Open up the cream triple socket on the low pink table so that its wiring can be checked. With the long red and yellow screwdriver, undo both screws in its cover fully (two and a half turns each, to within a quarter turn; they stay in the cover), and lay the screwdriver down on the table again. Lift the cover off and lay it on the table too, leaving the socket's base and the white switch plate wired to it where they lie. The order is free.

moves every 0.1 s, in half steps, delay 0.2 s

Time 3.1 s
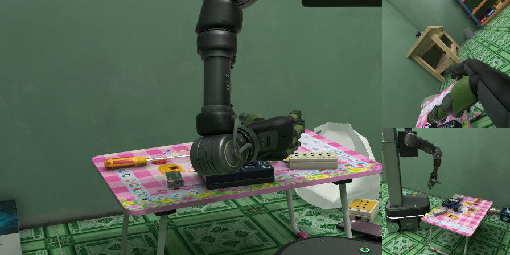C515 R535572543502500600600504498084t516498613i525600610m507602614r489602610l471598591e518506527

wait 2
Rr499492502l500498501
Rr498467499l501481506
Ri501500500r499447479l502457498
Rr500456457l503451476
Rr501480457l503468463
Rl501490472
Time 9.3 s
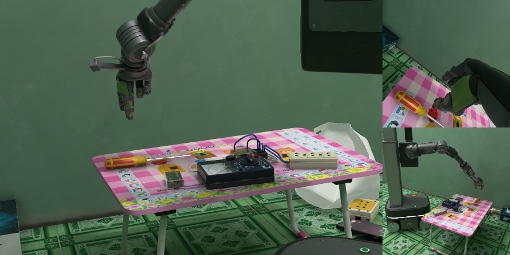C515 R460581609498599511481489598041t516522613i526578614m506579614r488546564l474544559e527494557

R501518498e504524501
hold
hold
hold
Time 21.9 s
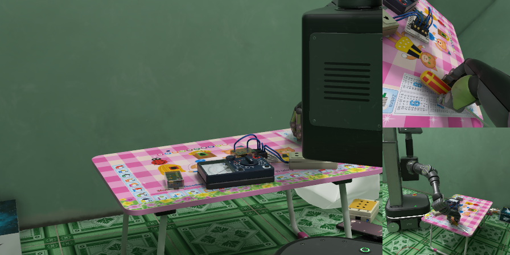C515 R569610641489599502402489514022t515530613i525568614m507569614r488547555l474545551e574533578

R498498499
R498496499t503516495r500501499l500501500
hold
hold
hold
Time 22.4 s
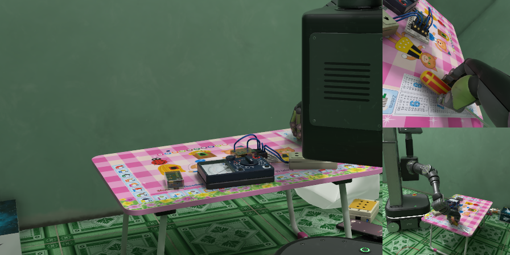C515 R569610641489599502402489514022t515530613i525568614m507569614r488548555l474546551e573533578

Rt502508498i500497500m500496499
Rt499500500i500501500m500499500
Rt500499500m500501500
Rt500499500i500502500m500502500
Rt500499500i500503501m500503500
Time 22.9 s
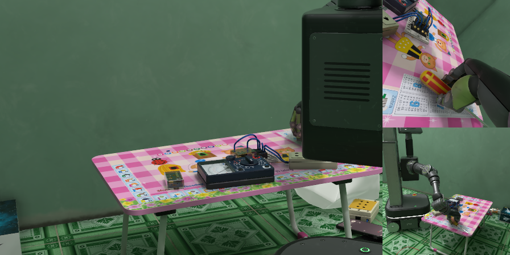C515 R569610641489599502402489514024t515528614i525568613m507569614r488548555l474546551e573533578

Rt500498500i500505501m500503500
Rt501493499i500511500m500508500r500500502l500499502
Rt501494500i500508500r500498505
Rt501496500r500499503l500499505
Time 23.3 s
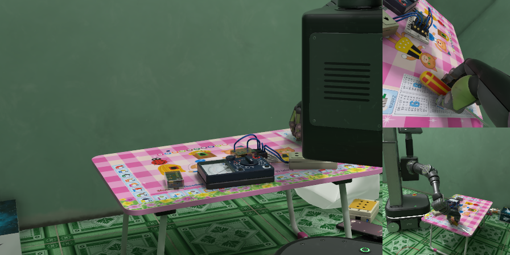C515 R569610641489599502402489514030t515526614i525572614m507572614r488548555l474546551e573533578

Rr500499505l500500503
Rr500500503l500500502
Ri501503500r500500504l500499503
hold
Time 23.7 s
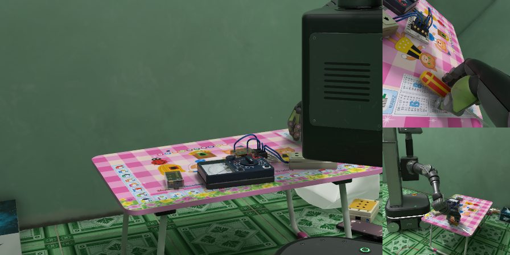C515 R569610641489599502402489514040t516521613i525575614m507579614r488546560l474545555e573533578

Rr500500502
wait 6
R500496500
R500486500e503490500
R501470498e503476502
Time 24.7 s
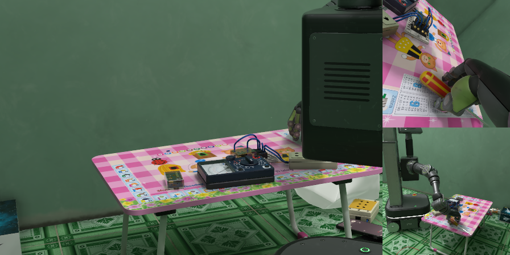C515 R569610641489599502402489514041t516521613i526577614m507579614r488546563l474544558e573533578

R500454497e500458500
R498444499e497452500
R498444499e497452500
R500450497e502456501
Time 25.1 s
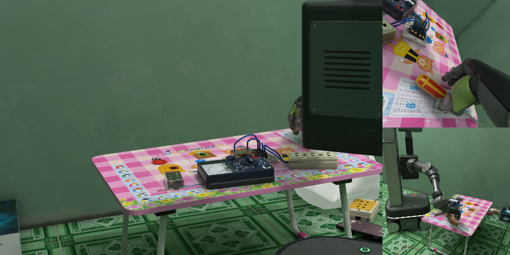C515 R569603641489599502402488514041t516521613i526577614m507579614r488546563l474544558e573525578

R500468497e503470502
R500466500e502472501
R500460500e502464501
R500454497e503458502
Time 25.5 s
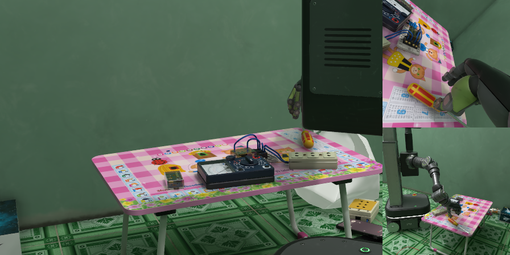C515 R569594641489599502402489514041t516521613i526577614m507579614r488546563l474544558e573517578

R500454497e503456502
R498452499e500456500
R498454499e503458502
R500466497e506466502
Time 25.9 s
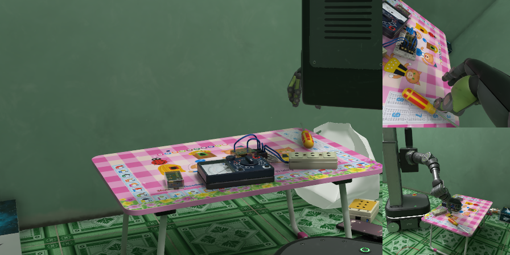C515 R569585641489599502402488514041t516521613i526577614m507579614r488546563l474544558e573507578

R501482498
hold
hold
hold
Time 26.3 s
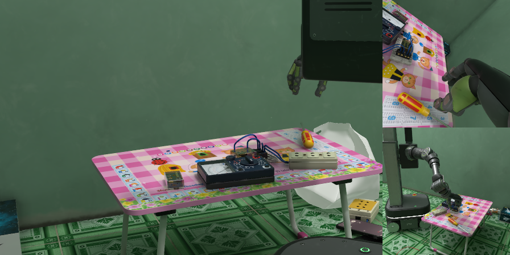C515 R569580641489599502402489514041t516521613i526577614m507579614r488546563l474544558e573503578

hold
hold
R488498506498510506500
R475500514496524512500
R460502523496538519500
